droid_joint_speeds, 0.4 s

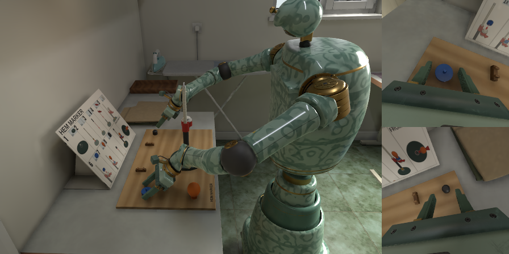R joints 72 36 -81 86 56 -77 -89, 643 -222 83, 61 -10 -79, -16 -99 0, 48. L joints 78 32 -106 85 35 -67 -62, 636 211 31, 74 13 -65, 18 -98 0, 64. Torso joints 328. Base. Camera 411 940 713, 6 -87 -49, -100 -5 -3

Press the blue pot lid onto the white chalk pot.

[0.00, 0.00, 0.00, 0.00, 0.00, 0.00, 0.00, 0.56, 0.00, 0.00, 0.00, 0.00, 0.01, 0.00, 0.00, 0.72, 0.000, 0.000, 0.000, 0.000]
